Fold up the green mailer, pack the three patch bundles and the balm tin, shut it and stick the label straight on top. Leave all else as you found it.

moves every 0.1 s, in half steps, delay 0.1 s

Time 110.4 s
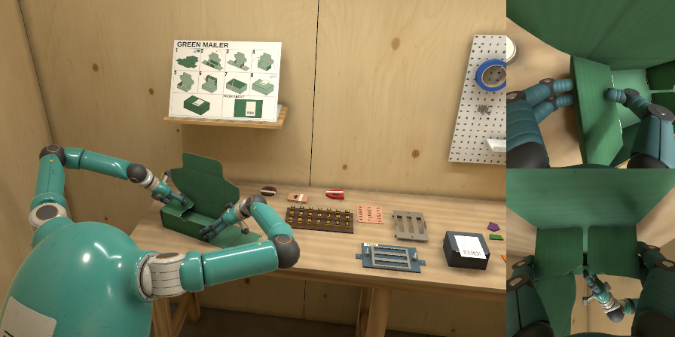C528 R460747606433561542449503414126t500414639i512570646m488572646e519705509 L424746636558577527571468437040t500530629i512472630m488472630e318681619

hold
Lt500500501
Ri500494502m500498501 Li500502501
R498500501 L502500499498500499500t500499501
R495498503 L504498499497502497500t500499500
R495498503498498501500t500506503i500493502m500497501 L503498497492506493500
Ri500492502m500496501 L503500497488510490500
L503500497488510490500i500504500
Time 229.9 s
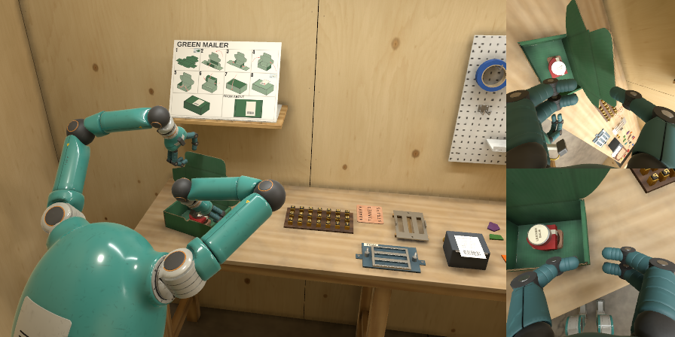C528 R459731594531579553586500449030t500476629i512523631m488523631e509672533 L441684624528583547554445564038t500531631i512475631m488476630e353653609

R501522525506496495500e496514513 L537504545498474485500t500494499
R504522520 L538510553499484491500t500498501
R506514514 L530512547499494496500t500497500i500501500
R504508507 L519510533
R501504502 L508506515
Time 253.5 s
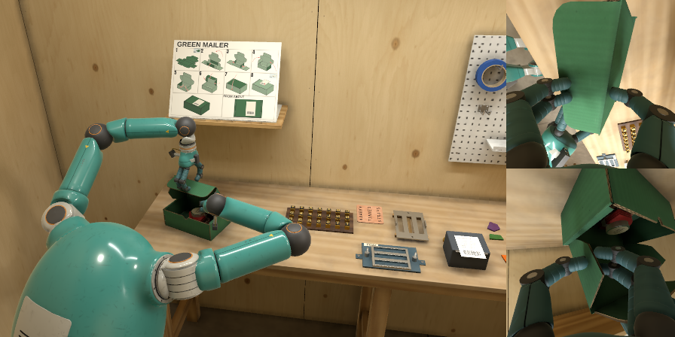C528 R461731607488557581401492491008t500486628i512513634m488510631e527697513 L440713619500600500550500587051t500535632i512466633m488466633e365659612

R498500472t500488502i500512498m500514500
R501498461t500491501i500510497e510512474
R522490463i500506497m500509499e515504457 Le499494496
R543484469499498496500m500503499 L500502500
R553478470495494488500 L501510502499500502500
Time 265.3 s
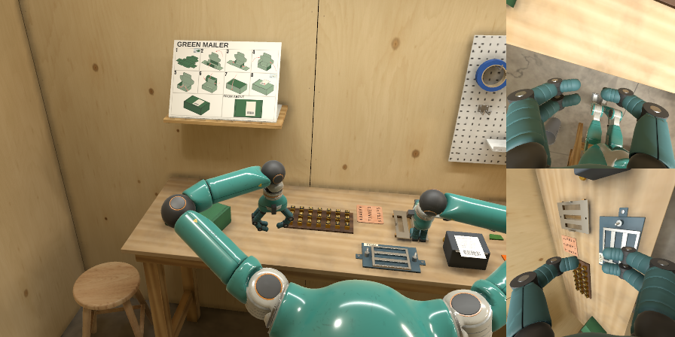C528 R631715552510577563488564424031t500476630i512523631m488523630e692677478 L516718554499598519600500505026t500522630i512479631m488479631e453670507

B493461500
B493462500
B493462500
B493463500
B493463500
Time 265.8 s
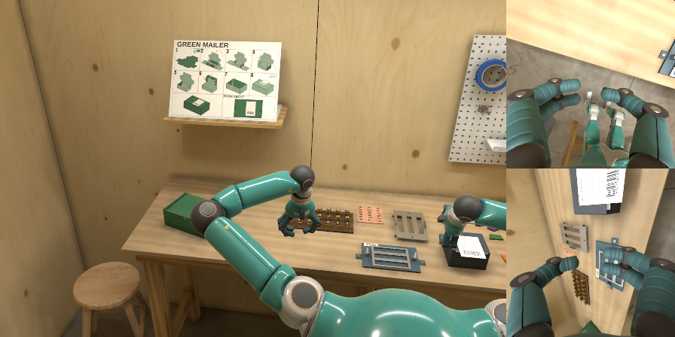C528 R651715544510577563488564424031t500476630i512523631m488523630e712677470 L537718546499598519600500505026t500522630i512479631m488479631e473670500

B494464500
B494466500
B494468499
B494469499
B495470500
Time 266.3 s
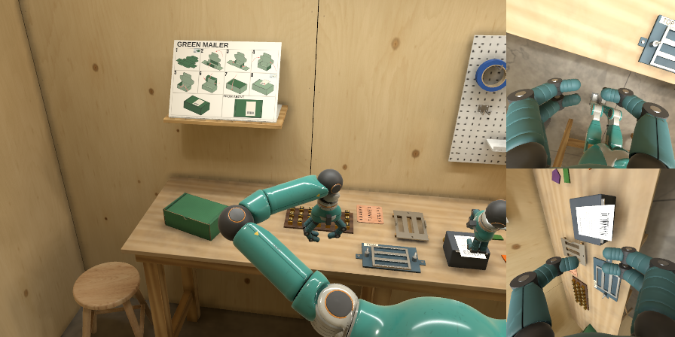C528 R671715536511577563487564424031t500476630i512523631m488523630e730677463 L556718539499598519600500505026t500522630i512479631m488479631e491670493

B495472501
B495473500
B495475500
B496477500
B496479500
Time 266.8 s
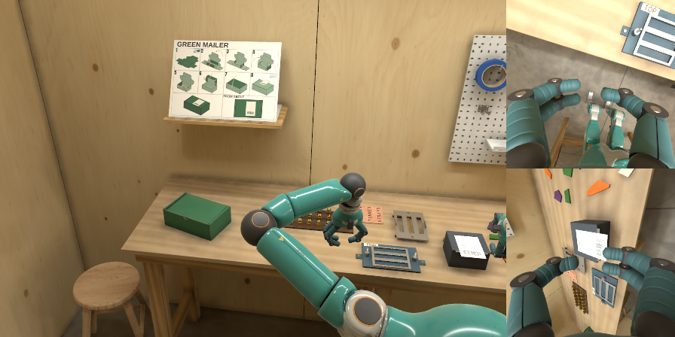C528 R685715531510577563487564424031t500476630i512523631m488523630e744677458 L570718533499598519600500505026t500522630i512479631m488479631e505670488

B497481500
B497483500
B497486500
B497488500
B498490500
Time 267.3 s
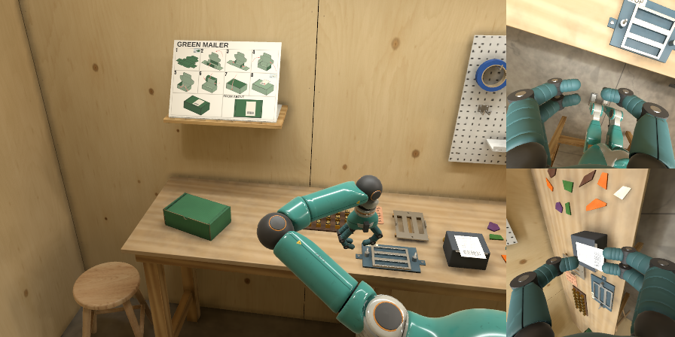C528 R692715528510577563487564424031t500476630i512523631m488523630e752677454 L578718530499598519600500505026t500522630i512479631m488479631e513670484

B499492500
B499494500
hold
hold
hold
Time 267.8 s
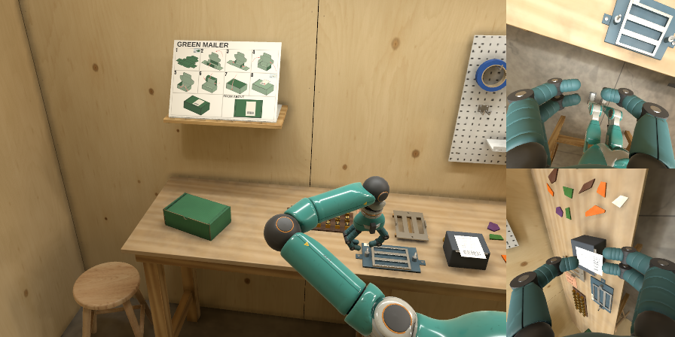C528 R695715527510577563487564424031t500476630i512523631m488523630e755677453 L581718529499598519600500505026t500522630i512479631m488479631e515670484

hold
hold
R489508501506500500500
R474518504513500498500
R451534510523502494500
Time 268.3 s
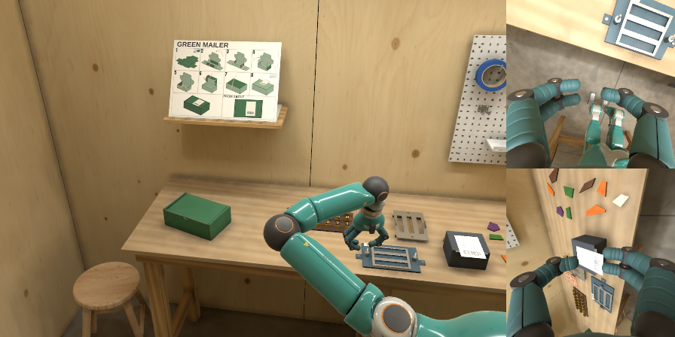C528 R693717527511574567488568427031t500476630i512523631m488523630e754678456 L581718529499598519600500505026t500522630i512479631m488479631e515670484

R433546513531502493500
R424552515536502492500
R426550515535502494500e435546585
R443536510528500496500e445536563
R465522504520500498500e464526535
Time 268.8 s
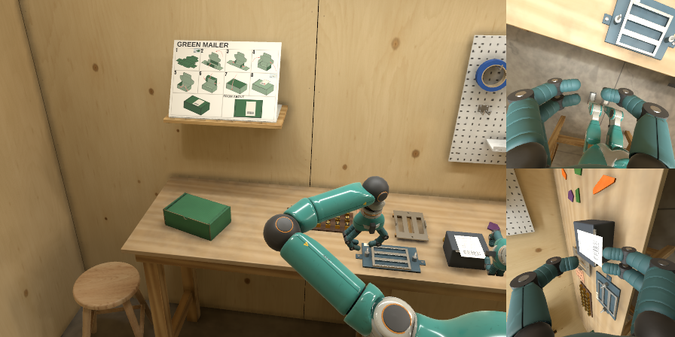C528 R676728531516552584491585449031t500476630i512523631m488523630e739688476 L581718529499598519600500505026t500522630i512479631m488479631e515669484

R485510502
R496502501
hold
hold
R502508507502500499500t500506500i500496500m500496500
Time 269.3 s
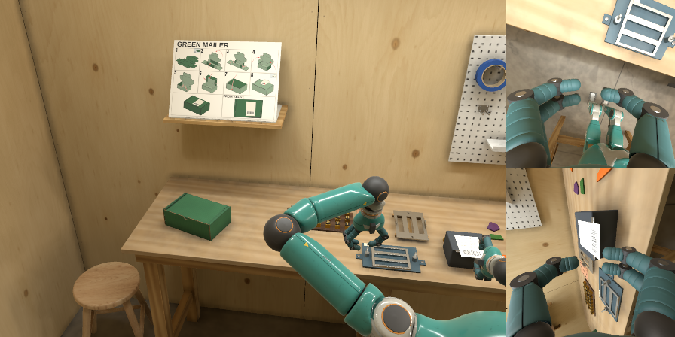C528 R673730532516547587492588454031t500476630i512523631m488523630e737690478 L581718529499598519600500505026t500522630i512479631m488479631e515670484

R504518514506500500500i500495500m500495500
R505532525511500499500i500495500m500495500
R508540534513500498500t500500499i500499500m500499500
R509538538511502497500t500501498i500498499m500499499e498526506
R508528536509500497500t500498500i500499500m500499500e492506506
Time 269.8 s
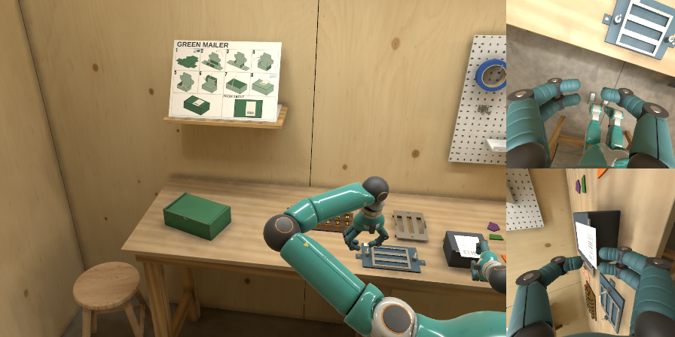C528 R674738540518538591493593463020t500481628i512518630m488518630e737697479 L581718529499598519600500505026t500522630i512479631m488479631e515669483

R505518531507500498500t500501499i500497499m500498499e489480507
R504510526506500500500t500501501i500499500m500499501e481466509
R504504520t500502500i500499500m500499500e488466505
R504502514t500499501m500501501e489476503
R502502507500500500500t500500501m500500501
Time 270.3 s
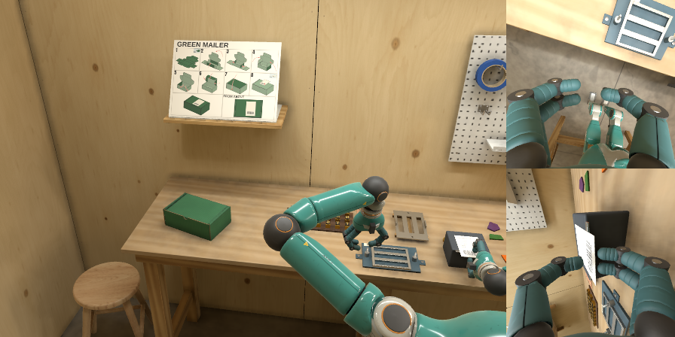C528 R676741545518534592494594466018t500482629i512517630m488517630e733691481 L581718529499598519600500505026t500522630i512479631m488479631e515669484

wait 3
Rm500500499
hold
Rt500505500i500495501m500494500
Ri500495500m500495500
Rt500505500i500495500m500495500
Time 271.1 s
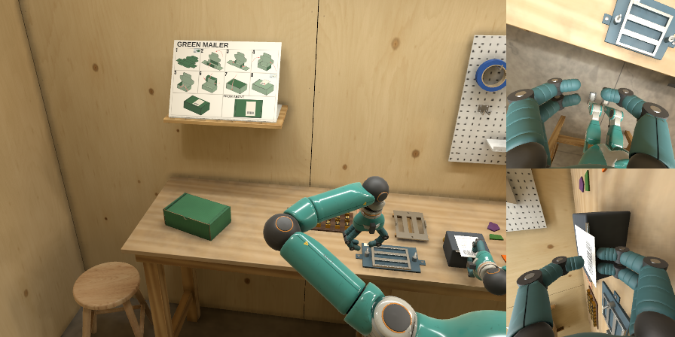C528 R676741546518534592494594467010t500486630i512513631m488513631e733690481 L581718529499598519600500505026t500522630i512479631m488479631e515669483

Rt500504500i500495500m500495500
Rt500503500i500495500m500495500
Rt500504500i500495500m500495500
Rt500504500i500495500m500495500
Rt500504500i500496500
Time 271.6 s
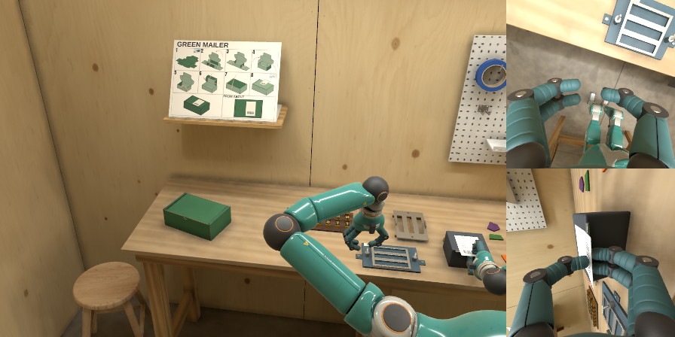C528 R676741546518534592494594467000t500491630i512506631m488507631e733690481 L581718529499598519600500505026t500522630i512479631m488479631e515669483

Rt500500499i500500499m500499500
Rt500502497i500499498m500498498
hold
Rt500503498i500498499
Rm500498499
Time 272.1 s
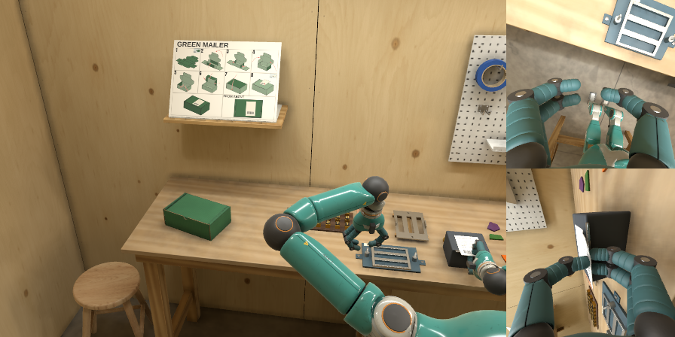C528 R676741546518534592494594467000t500491629i512506630m488506630e733690481 L581718529499598519600500505026t500522630i512479631m488479631e515669483

hold
hold
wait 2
R499502498
hold
R499500498
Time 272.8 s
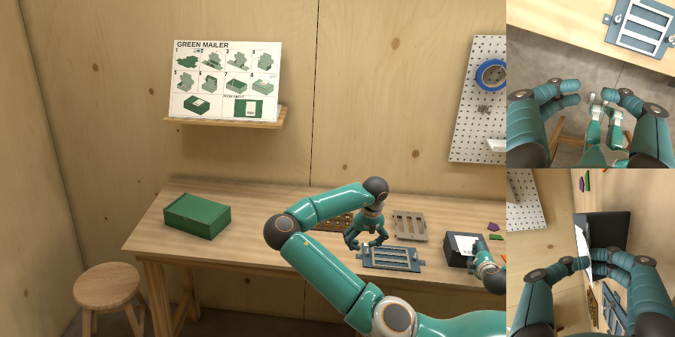C528 R676741546518534592494594467000t500491629i512506630m488506631e733690481 L581718529499598519600500505026t500522630i512479631m488479631e515669483

hold
hold
R499496498
R497488495
R498476493
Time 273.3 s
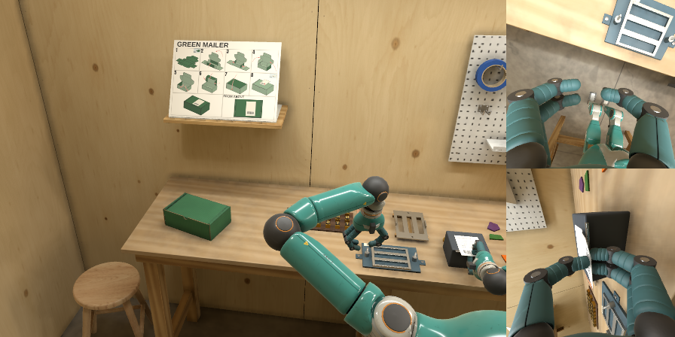C528 R676740546518534592494594467000t500491629i512506630m488506631e733690481 L581718529499598519600500505026t500522630i512479631m488479631e515669483

R497464489
R496450484e505466489
R492442477e499456489
R477440472
R459448469
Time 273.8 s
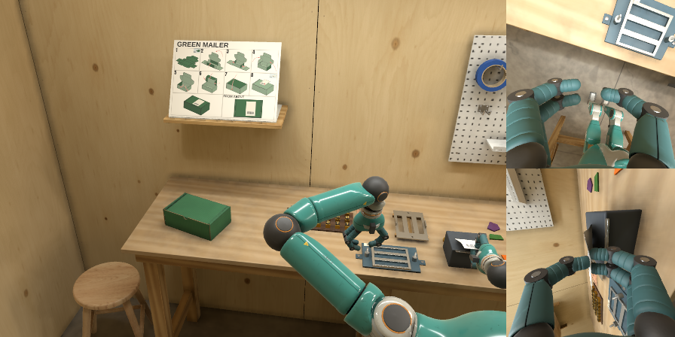C528 R674728541517534592494594467000t500492629i512506630m488506631e733681479 L581718529499598519600500505026t500522630i512479631m488479631e515670484

R436460470500498500500
R419474469e426480536
R414480472500498500500t500502499m500497498e409458531
R418484475e402438518
R441490480e421442505
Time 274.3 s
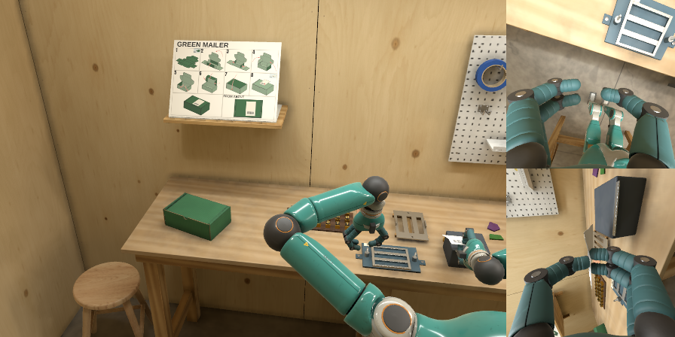C528 R653719532516534593494594467000t500492629i512506630m488505630e713671486 L581718529499598519600500505026t500522630i512479631m488479631e515670484

R464492487e449456497
R485496495e476478497
R496500499
hold
R500500500500498500500
